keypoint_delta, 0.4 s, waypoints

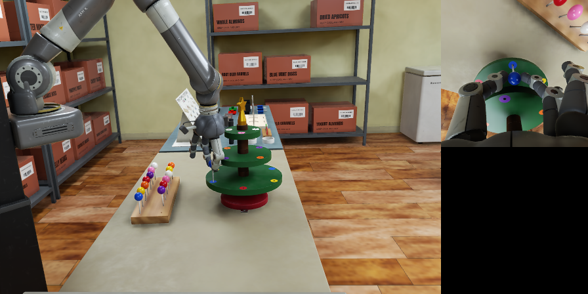R -47 415 1219, 1 99 10, -43 -9 90, 23, tips 0 -24 176, 30 101 173, 0 22 178, -30 100 174. Base. Camera 580, -1 28 96, 100 4 0

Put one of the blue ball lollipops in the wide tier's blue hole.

R513501504485500491481499499t500498500i500500500m500502500r500500500 B500500500
